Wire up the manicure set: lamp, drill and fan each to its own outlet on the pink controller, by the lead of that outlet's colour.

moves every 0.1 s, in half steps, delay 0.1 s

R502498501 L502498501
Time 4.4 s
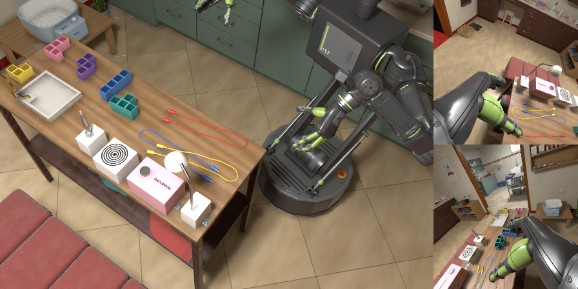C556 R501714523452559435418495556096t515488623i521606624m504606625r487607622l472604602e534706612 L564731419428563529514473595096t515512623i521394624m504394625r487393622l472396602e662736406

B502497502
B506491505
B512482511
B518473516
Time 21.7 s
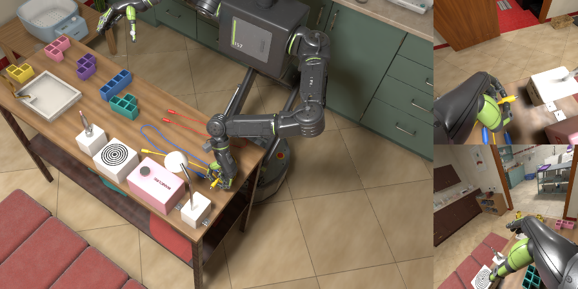C556 R425714497474559424404495529096t515488623i521606624m504606625r487607622l472604602e429706592 L504808411456586475419474553002t518466606i519442608m506455564r490457557l478458552e576738432

L487516475t501495498i501505497
L490508484t500495498m500500499r500500499
L492504488t500496498i500504498
L497502492m500500501
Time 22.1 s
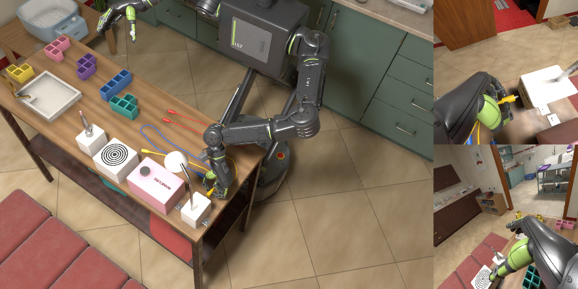C556 R425714497474559424404495529096t515488623i521606624m504606625r487607622l472604602e430706592 L501813406455585474420474554002t518466606i519442608m506455564r490457557l478458552e573740433

L498500496m500500501
L498498496i501504498r500500501
L497496495
L495496493
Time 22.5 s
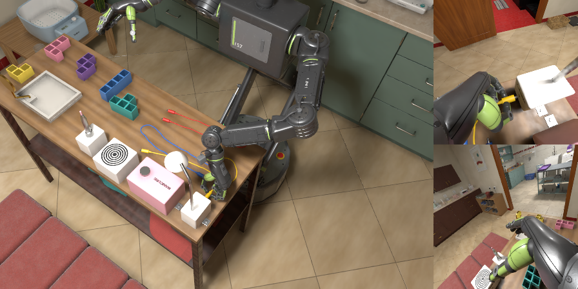C556 R425714497474559424404495529096t515488623i521606624m504606625r487607622l472604602e430706592 L500813405455585474420474554002t517466606i518442608m506455564r490457556l478458552e571740433

L494498492
hold
L498496496t501495498i501506497r500500499
Lt501494498i501507497m500500499
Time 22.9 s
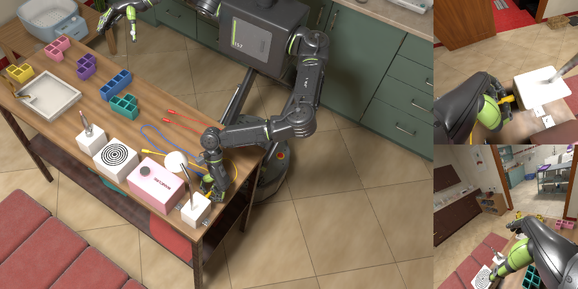C556 R425714498474559424404495529096t515488623i521606624m504606625r487607622l472604602e430706592 L499813403455585474420474554002t517466606i519442608m506455564r490457557l478458552e570741433

Lt501493497
Lt502492496i502509495
Lt502487493i503513492
Lt503484491i504516490
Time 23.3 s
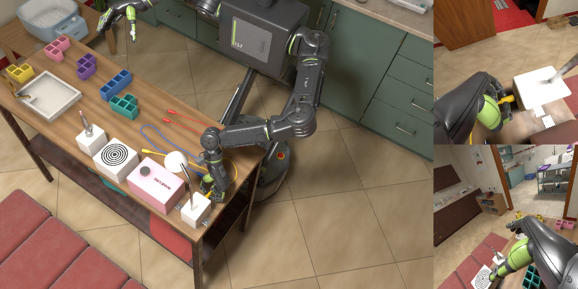C556 R425714497474559424404495529096t515488623i521606624m504606625r487607622l472604602e429706592 L499813403455585474420474554001t517465606i518442608m506455563r490457557l478458552e570741433

L498496496
L497496495
L494496492l500500499
L492496491
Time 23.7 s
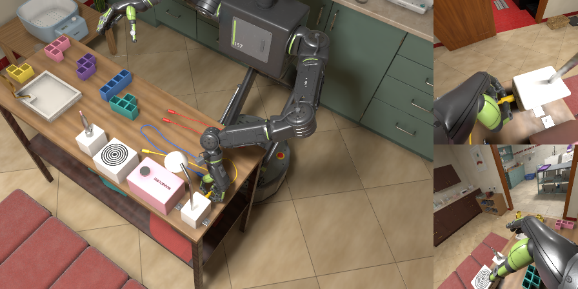C556 R425714497474559424404495529096t515488623i521606624m504606625r487607622l472604602e429706592 L498813403455585474420474554001t517465605i518442608m506455563r490457557l478458552e570741433

L491494489
L489494488
L488496487
L488496487
